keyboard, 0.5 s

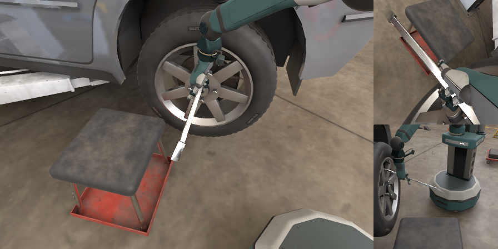R 96 441 608, 55 84 2, -83 54 10, 0, tips 56 105 70, 23 45 59, 6 41 57. Camera 1038, 2 70 71, 100 -2 0

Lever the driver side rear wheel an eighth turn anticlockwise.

> d9 f10 s6 k1 e6
